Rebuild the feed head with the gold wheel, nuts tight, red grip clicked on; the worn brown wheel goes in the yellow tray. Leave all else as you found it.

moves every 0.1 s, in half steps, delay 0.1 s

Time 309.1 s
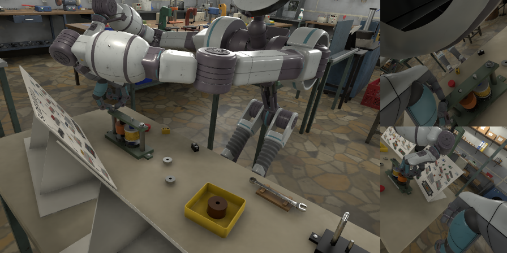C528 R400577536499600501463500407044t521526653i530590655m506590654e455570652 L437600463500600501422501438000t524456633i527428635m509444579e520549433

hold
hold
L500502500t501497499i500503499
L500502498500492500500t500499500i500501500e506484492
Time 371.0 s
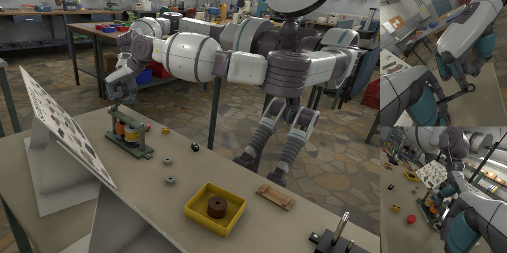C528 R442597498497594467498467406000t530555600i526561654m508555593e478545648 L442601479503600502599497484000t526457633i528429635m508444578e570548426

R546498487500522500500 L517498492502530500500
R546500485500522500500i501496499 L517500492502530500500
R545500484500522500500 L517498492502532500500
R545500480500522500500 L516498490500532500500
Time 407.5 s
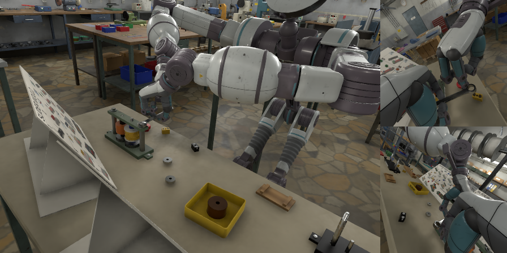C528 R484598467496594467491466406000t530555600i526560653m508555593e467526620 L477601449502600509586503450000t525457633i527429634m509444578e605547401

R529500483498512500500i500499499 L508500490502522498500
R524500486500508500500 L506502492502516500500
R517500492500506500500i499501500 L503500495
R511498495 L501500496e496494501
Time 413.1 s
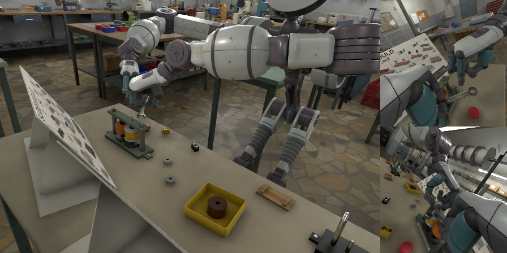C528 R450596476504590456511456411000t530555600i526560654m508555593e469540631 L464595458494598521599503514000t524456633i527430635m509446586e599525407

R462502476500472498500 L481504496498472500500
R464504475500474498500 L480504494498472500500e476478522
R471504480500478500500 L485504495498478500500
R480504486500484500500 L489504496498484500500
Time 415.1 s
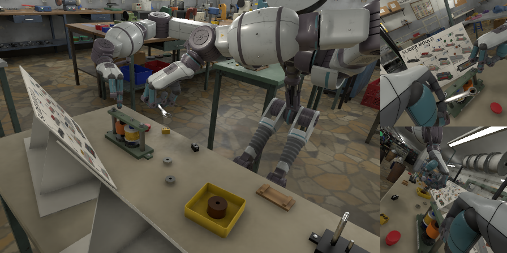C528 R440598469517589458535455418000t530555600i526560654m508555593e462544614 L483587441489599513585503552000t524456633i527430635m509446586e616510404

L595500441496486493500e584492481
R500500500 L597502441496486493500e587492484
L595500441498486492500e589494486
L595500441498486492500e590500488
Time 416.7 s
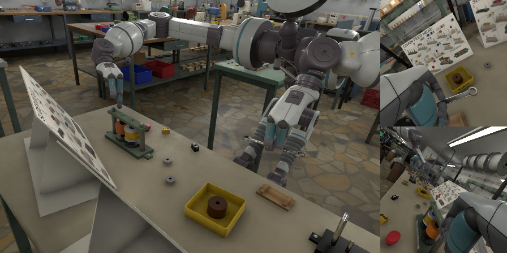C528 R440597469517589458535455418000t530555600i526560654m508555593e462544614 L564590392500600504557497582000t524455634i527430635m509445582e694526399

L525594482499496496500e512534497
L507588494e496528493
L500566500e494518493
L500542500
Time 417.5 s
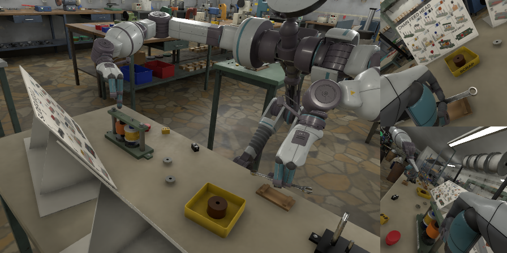C528 R440598469517589458535455418000t530555600i526560654m508555593e462543614 L571613388502600504554496584000t524455634i527430635m509445581e698535399

L500508502
L500518502
L500532500500500502500
L500540500
L500536500
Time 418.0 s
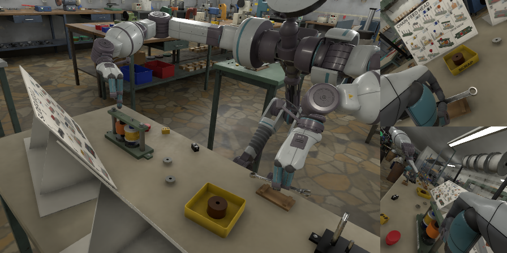C528 R440597469517589458535455418000t530555600i526560654m508555593e462543614 L571617388502600504554496584000t524455634i527430635m509445581e697537398

L500528500t502490495m500500499
L500518500
L500514502
Le494494499
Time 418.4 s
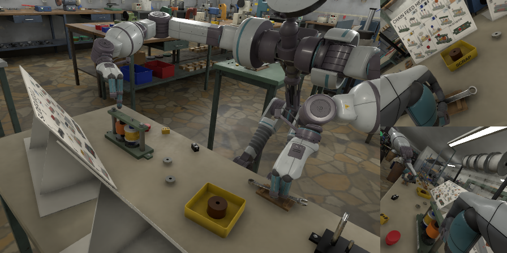C528 R440598469517589458535455418000t530555600i526560654m508555593e462543614 L571624388502600504554496584000t524455634i527430635m509445580e697540398

hold
L500500500498500500500t502493497i501505498m500500501
hold
Lt502495497i501503498m500500503
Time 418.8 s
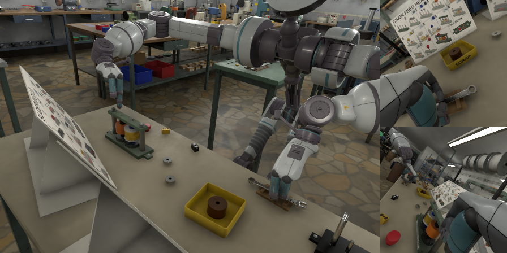C528 R440598469517589458535455418000t530555600i526560654m508555593e462543614 L571624388501600503554497584000t524455634i527430636m509445580e696539398

Lt501497498i500503498
Lt500499499i500501499m500500499
Lt500501500i499500500
Li500499500
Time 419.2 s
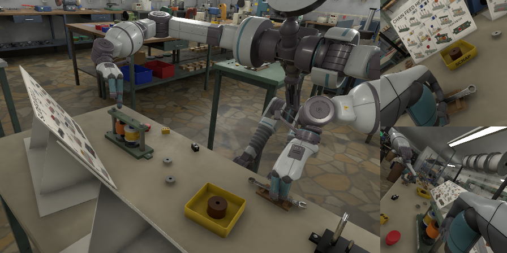C528 R440598469517589458535455418000t530555600i526560654m508555593e462543614 L571624388501600503554497584000t525455634i527430636m509445582e696539398

Lt500501500
Lt500502500i500498500
Lt500504500i500497500
Lt500506500i499492500m500501504
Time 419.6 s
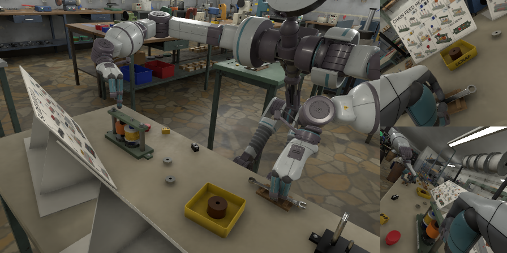C528 R440598469517589458535455418000t530555600i526560654m508555593e462543614 L571625388501600503554497584000t524457634i527428636m509445581e696539398

Lt500506500m500500507
Lm500500508
Lm500500507
Lm500500505
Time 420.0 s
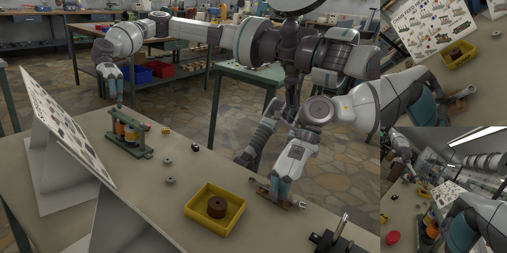C528 R440598469517589458535455418000t530555600i526560654m508555593e462543614 L571624388501600503554497584010t524463634i526420636m509446588e696539398

hold
L500494500i500500499m500500502
L500486500
L500476500
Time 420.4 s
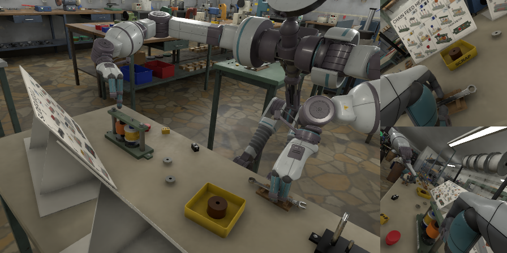C528 R440598469517589458535455418000t530555600i526560654m508555593e462543614 L571624388501600503554497584010t524464634i526420635m509446592e697539398

L500470500
L500462500
L500458500
L500464500
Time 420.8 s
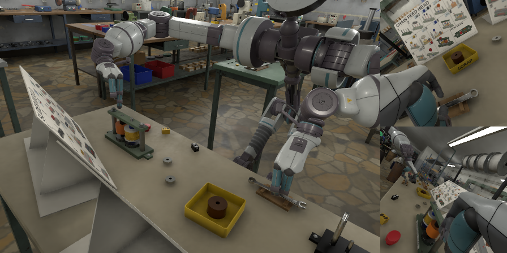C528 R440598469517589458535455418000t530555600i526560654m508555593e462543614 L571617388501600503554497584010t524464634i526420635m509446593e698537398

L500474500
L500488500
hold
hold
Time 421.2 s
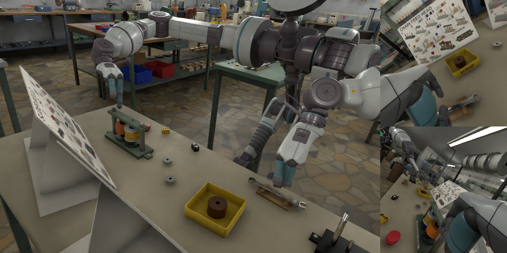C528 R440598469517589458535455418000t530555600i526560654m508555593e462543614 L571612388501600503554497584010t524464634i526420635m509446593e698536399

L500510500502502500500e496494501
L498524502502506498500
L497536503500508498500
L497546503500510500500
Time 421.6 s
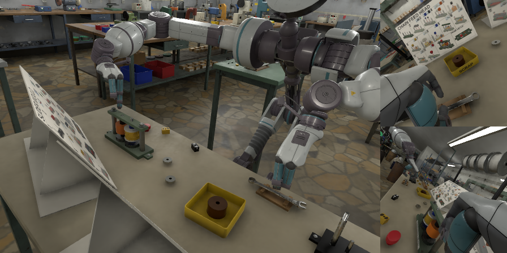C528 R440598469517589458535455418000t530555600i526560654m508555593e462544614 L571615389502600504556496582010t524464634i526420635m509446593e697536398

L498552500
L500548500
L500534500
L500520502
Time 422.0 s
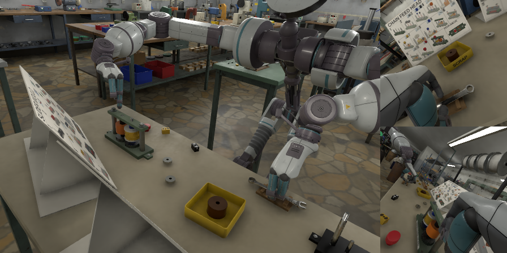C528 R440597469517589458535455418000t530555600i526560654m508555593e462544614 L570624389503600504559495580010t524464634i526420635m509446593e697540398

L500508500
hold
Li500500501
L500504502
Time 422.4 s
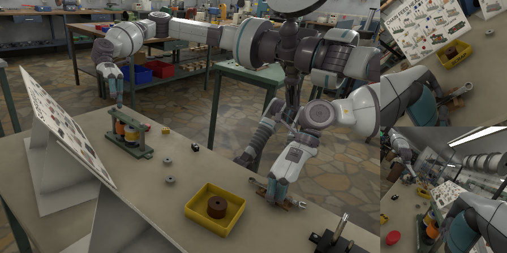C528 R440597469517589458535455418000t530555600i526560654m508555593e462544614 L570627389502600503559496580010t524464634i526421634m509446593e697541397

Lt500498500e494494499
Lt500495499i500504501
hold
Lt500496500i501504501
Li501504500
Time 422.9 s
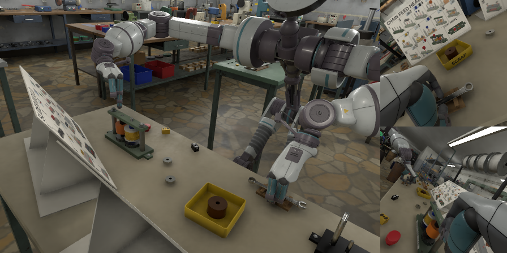C528 R440598469517589458535455418000t530555600i526560654m508555593e462543614 L570627389502600503559496581006t524460633i526423635m509446593e696540397

Lt500498500i501504500
Lt500497500i500504501
Lt500496500i500499501
Lt500498498i500502499m500500499
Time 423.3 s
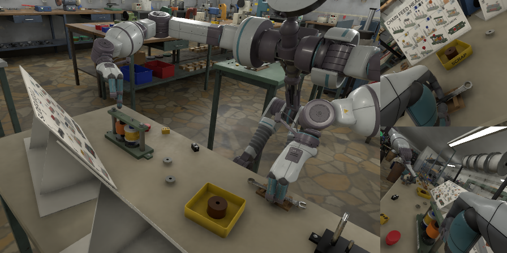C528 R440597469517589458535455418000t530555600i526560654m508555593e462543614 L570626389502600503559496580001t524458634i527426635m509446593e696540397

Lt501495497i501505497m500500496
Lt501493496i501509496
Lm500500496
Lt501493497i501508497m500500496
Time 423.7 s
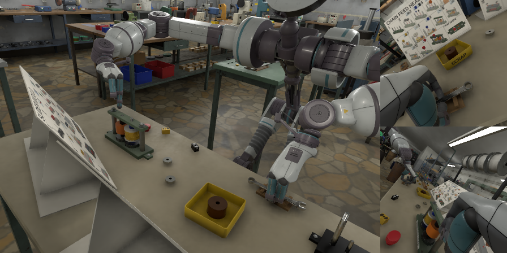C528 R440598469517589458535455418000t530555600i526560654m508555593e462543614 L570627389502600503559496580000t524456632i527427634m509446589e696540397

Lt501492497m500500496
Li501508497m500500496
L500498502m500500496
L500494502
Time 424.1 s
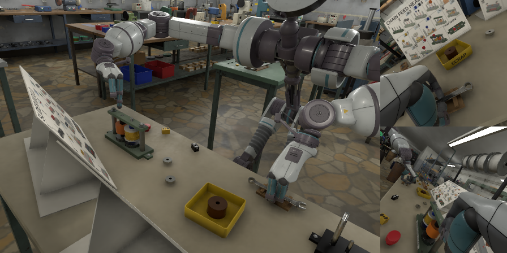C528 R440597469517589458535455418000t530555600i526560654m508555593e462543614 L570627389502600503559496580000t524456632i527427634m509446585e696540397

L500486500i501509496m500500496
L500480500
L500472500
L500468500m500498499
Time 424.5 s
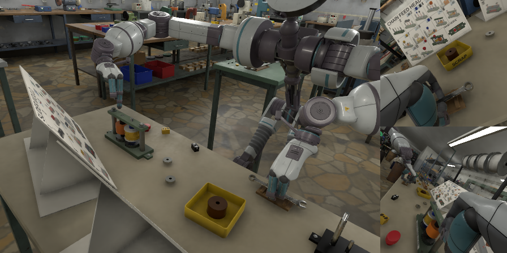C528 R440597469517589458535455418000t530555600i526560654m508555593e462543614 L570624389502600504559496580000t524456633i527428635m509446580e697539398

L500472500
L500482500
L500490500
hold
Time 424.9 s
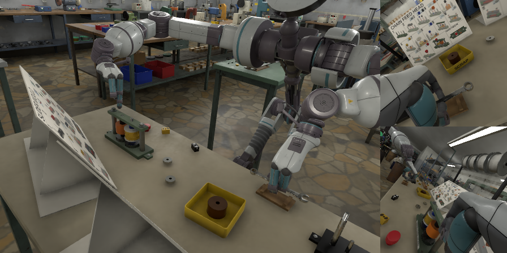C528 R440597469517589458535455418000t530555600i526560654m508555593e462543614 L570619389502600504559496580000t524456633i527428635m509444579e698538398

hold
hold
L500488500
L500472500e503486503
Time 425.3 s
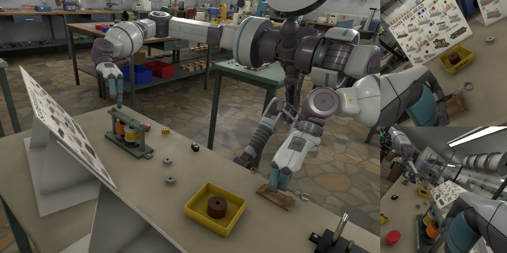C528 R440598469517589458535455418000t530555600i526560654m508555593e462543614 L570618389502600504559496580000t524456633i527428635m509444579e698538398

R500500500498498500500 L500446500e508474506
R498500500 L500422500e508470508
L496404501e504470507
L489400507502502498500e499466504
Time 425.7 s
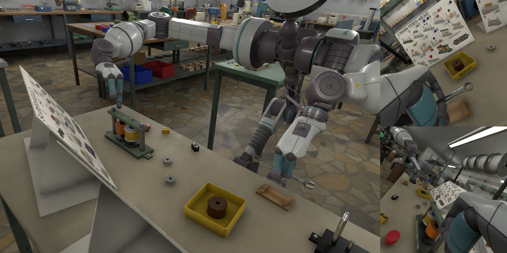C528 R439597469517589458536454418000t530555600i526560654m508555593e462544614 L570605389502600504559496580000t524456633i527428635m509444579e699534399

L468408520500506498500
L444426533500508500500e445478486
L423460548500510500500e423484478
L412488553500512500500e413478479
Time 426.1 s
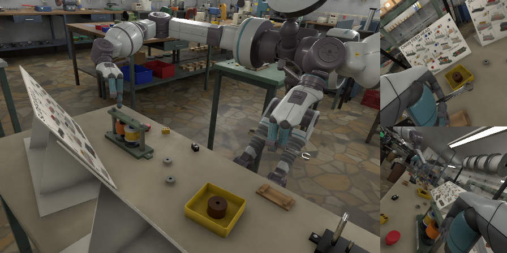C528 R440597469517589458536454418000t530555600i526560654m508555593e462544614 L560587396502600503564496577000t524456633i527428635m509444579e690527398

L406502556500514502500e406476482
L407502558500514502500e405476487
L409504558500512502500e403482489
L409504558500512502500e402484494
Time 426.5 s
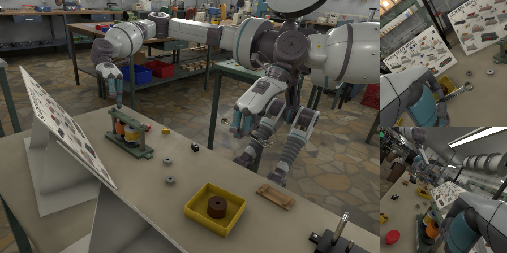C528 R440598469517589458536455418000t530555600i526560654m508555593e462544614 L540588407502600503571496571000t524456633i527428635m509444579e669522394

L409504558500512502500e401486498
L409506558500514502500e402490502
L408504556501514504500e405494505
L408504556501512504500e404494510
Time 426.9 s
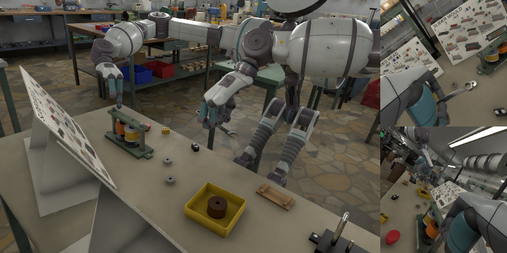C528 R439598469517589458536455418000t530555600i526560654m508555593e462544614 L520589420502600504577496563000t524456633i527428635m509444579e647519395

L410504557501512504500e407496513
L410504557498512502500e407502515
L408504556498514502500e406504519
L408504556501514504500e409506523
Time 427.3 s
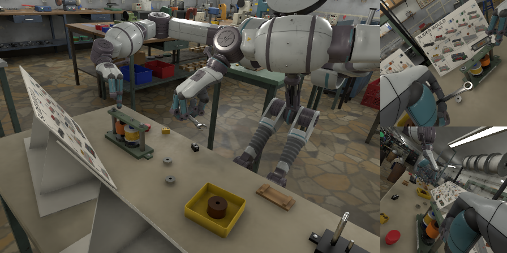C528 R440598469517589458536455418000t530555600i526560654m508555593e462544614 L503589430502600503582497557000t524456633i527428635m509444579e632519397

L409504558501512504500e412506526
L410504555501512504500e413506530
L408504556500514502500e411508534
L410504555500514502500e414508538
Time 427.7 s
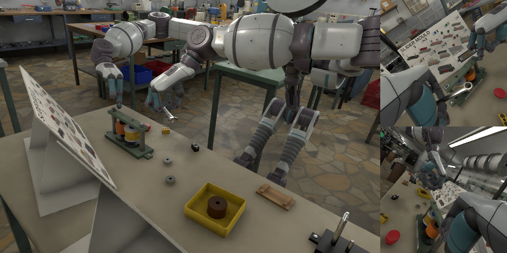C528 R440597469517589458536455418000t530555600i526560654m508555593e462544614 L483590442501600504587497549000t524456633i527428635m509444579e612519403

L410506555501512504500e419512539
L413508552499512504500
L428522545499510504500
L446536533500508502500
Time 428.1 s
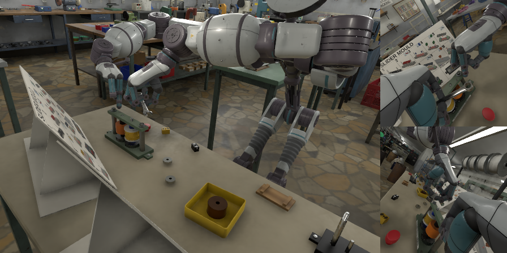C528 R439598469517589458536455418000t530555600i526560654m508555593e462544614 L462593455501600504592498540000t524456633i527428635m509444579e590524413

L471536515500504502500
L491526504e491510504
L502512498
L502502500
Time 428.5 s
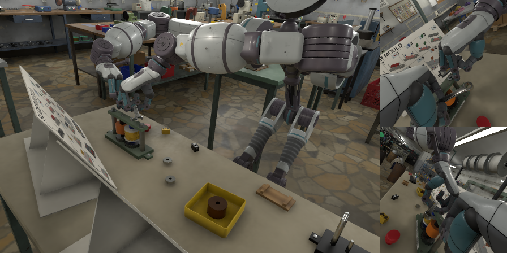C528 R440598469517589458536455418000t530555600i526560654m508555593e462544614 L458599457500600504592498538000t524456633i527428635m509444579e586527415

hold
hold
hold
hold
L501502494502498498500
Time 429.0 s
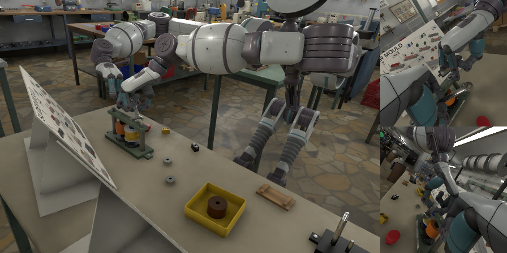C528 R439598469517589458536454418000t530555600i526560654m508555593e462544614 L458599457500600504592499538000t524456633i527428635m509444579e586527415

L502504489503496495500
L504504489503496497500
L506504490
L506502490
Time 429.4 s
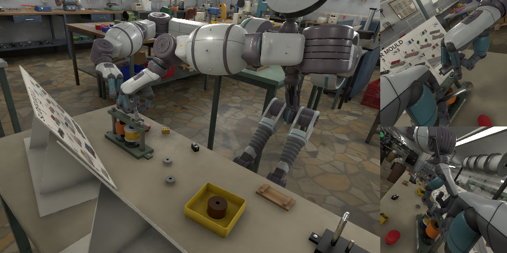C528 R439598469517589458536454418000t530555600i526560654m508555593e462544614 L459600455502600506592496540000t524456633i527428635m509444579e586528415

L506500490
hold
hold
hold
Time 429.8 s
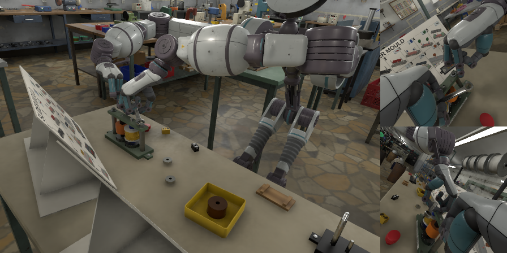C528 R440598469517589458536454418000t530555600i526560654m508555593e462544614 L460600454502600506592496540000t524456633i527428635m509444579e588528414

hold
L502500500
L502500498
L503500495500502500500
L503500495
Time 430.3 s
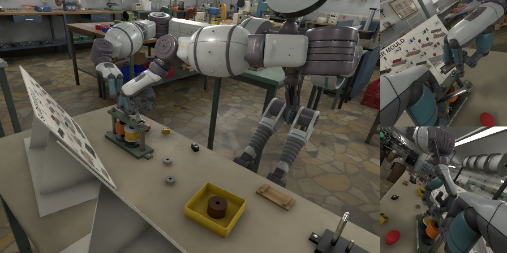C528 R440598469517589458536454418000t530555600i526560654m508555593e462544614 L460600454502600506592496540000t524456633i527428635m509444579e588528413

hold
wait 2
L500502498
L502506498
L502508498
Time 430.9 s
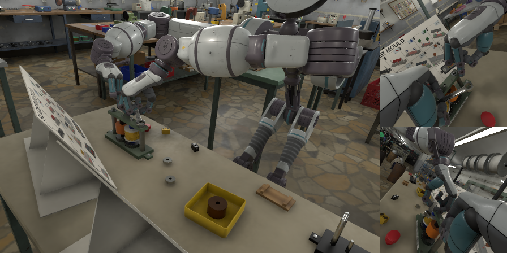C528 R440598469517589458536454418000t530555600i526560654m508555593e462544614 L461600453502600506592496539000t524456633i527428635m509444579e588529413

hold
L500502500
L502500500
L502500498
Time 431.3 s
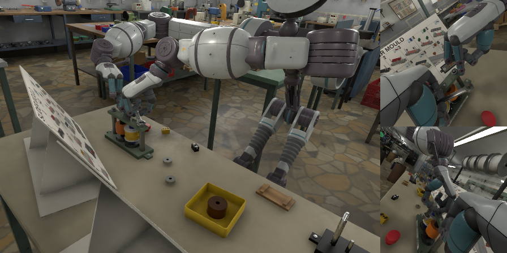C528 R440598469517589458536454418000t530555600i526560654m508555593e462544614 L461602453502600506592496539000t524456633i527428635m509444579e588529413

L501498496
L503498495
hold
L502498498
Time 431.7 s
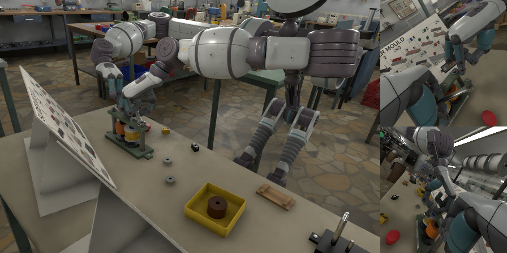C528 R440598469517589458536454418000t530555600i526560654m508555593e462544614 L461602452502600506592496539000t524456633i527428635m509444579e589529412

hold
hold
hold
R507500496502496502500
R515498493507492503500 Lt502493497i502509495
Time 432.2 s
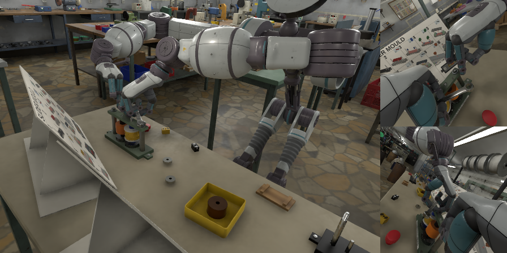C528 R440598469517589458537455419000t530555600i526560654m508555593e462544613 L461601452502600506592496539000t524456633i527428635m509444579e589529412

R524496488511486504500
R531496485513480505500
R536498488514482507500
R535498492510486506500
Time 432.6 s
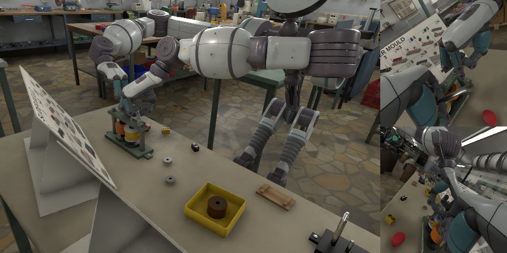C528 R446597467518593468548464420000t530555600i526560654m508555593e460540607 L461601452502600506592496539000t525456633i527428634m509444579e589529412

R527498500505492503500
R519498504 L502500500500502500500
R516500507502502500500 L504500501500506500500
R516500507502508500500 L506500501500510500500
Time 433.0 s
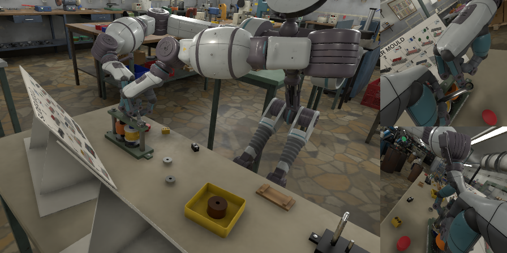C528 R451597467517594471551466421000t530555600i526560654m508555593e461539607 L461601452502600506592496538000t525456633i527428634m509444579e589529412

R520500508500512500500 L509498502500512500500e509500494
R525500511500514500500 L511498502500514500500e511496493
R534498513500518498500 L513498503500520500500
R542498513500520500500 L517498502502526500500
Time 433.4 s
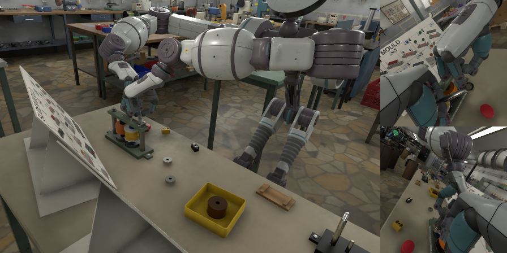C528 R455597469514594470541466415000t530555600i526561654m508555593e463537614 L463602452503600505596496527000t525457633i528428634m509444579e592529410

R546500512500520500500i500498499 L521498501502530500500
R547498510500520500500 L521496501500530500500
R545498508500520500500 L518498500500530500500
R546498506498520500500i501497499 L520498499502530500500e519512485
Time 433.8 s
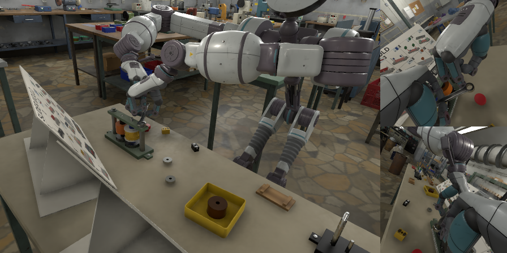C528 R462597471509594468530467410000t530555600i526560654m508555593e465536620 L467602453504600504600496508000t525457633i528428634m509444579e595532408

R548500502500520500500i500498500 L520498498502530500500
R549498499500520500500 L520498498500530500500
R549498497500520500500i501497499 L521498495500530500500
R548498495500518500500i500498499 L519498494502528500500
